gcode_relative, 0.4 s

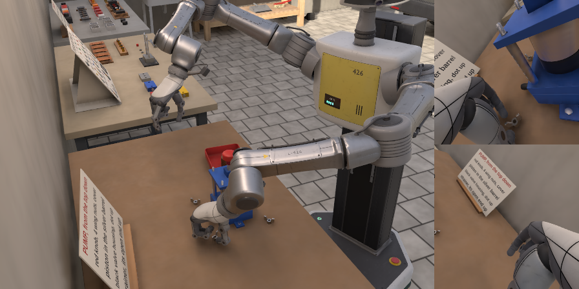R 648 -291 171, 0 0 -100, 100 0 0, 41, tips 13 11 130, 16 90 132, 7 47 80, -11 44 71. L 787 61 10, 1 0 -100, -33 94 0, 12, tips 16 -31 123, 18 -70 123, 7 -47 80, -11 -43 71. Camera 1304 718 785, -55 -66 -51, -75 66 -5

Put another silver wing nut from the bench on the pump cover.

T1 G91 G1 X0.0 Y0.0 Z0.0 A0.0 B0.0 C0.0 S40.7
T2 G91 G1 X0.0 Y0.0 Z0.0 A0.0 B0.0 C0.0 S0.0
T2 M100 (thumb) 1.6 -9.1 0.7
T2 M100 (index) 1.0 6.8 0.5
